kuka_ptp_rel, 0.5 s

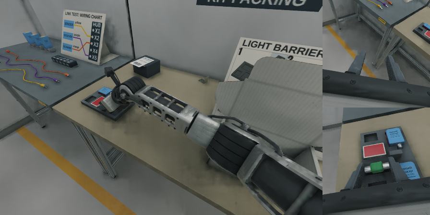R joints 63 -20 -68 52 -129 43 -7, 502 302 42, 33 72 -61, 93 -36 8, 55. L joints -34 14 95 130 -99 84 -25, 166 554 119, 80 27 -53, 31 -95 0, 47. Torso joints 365. Base. Head 10 42. Camera 122 14 395, 73 13 -67, 17 -98 0

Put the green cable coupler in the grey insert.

R: PTP_REL {A1 -0.86, A2 -0.56, A3 0.95, A4 -1.96, A5 2.95, A6 -0.47, A7 -1.67}
R: GRIP(45.2)
